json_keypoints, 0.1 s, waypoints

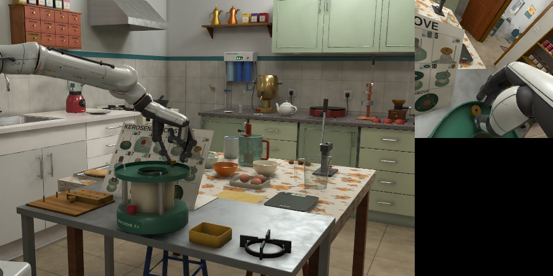R 488 -447 205, 5 -10 -99, 30 -95 11, 28, tips 17 43 176, 34 93 178, 9 90 178, -14 60 81, -31 58 74. Base. Camera -887 -675 483, 98 9 -15, 9 -100 1
{"arm": {"points": [482.6, -434.4, 324.5, 480.9, -424.1, 202.6, 495.4, -469.4, 208.0], "thumb": [16.9, 42.6, 176.3], "index": [33.8, 93.3, 178.4], "middle": [8.5, 90.3, 177.9], "ring": [-14.1, 59.7, 80.7], "little": [-30.7, 58.3, 73.7]}, "base": [0.0, 0.0, 0.000]}

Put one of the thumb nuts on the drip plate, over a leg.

{"arm": {"points": [501.3, -432.9, 322.9, 499.0, -418.5, 200.5, 516.0, -471.7, 206.8], "thumb": [22.9, 35.6, 176.3], "index": [33.8, 95.2, 178.5], "middle": [8.5, 94.1, 178.0], "ring": [-14.2, 57.7, 88.6], "little": [-29.7, 55.3, 78.7]}, "base": [0.4, 0.6, 0.000]}
